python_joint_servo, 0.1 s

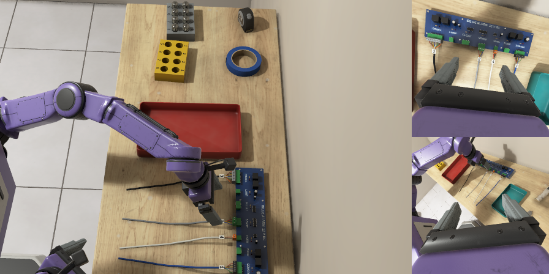R joints 151 73 79 103 105 94 -29, 432 -241 328, 47 64 -61, 74 -66 -13, 94. L joints 122 2 58 49 93 87 15, 683 40 114, 40 0 -91, 0 -100 0, 94. Torso joints 516. Camera 614 -845 1559, 2 60 -80, 100 2 4
right.servo_j([2.630, 1.275, 1.372, 1.800, 1.836, 1.635, -0.505])
right.gripper.move(0.094)
left.servo_j([2.138, 0.029, 1.014, 0.849, 1.621, 1.520, 0.260])
left.gripper.move(0.094)
torso.move(0.516)

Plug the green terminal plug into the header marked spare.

finish()
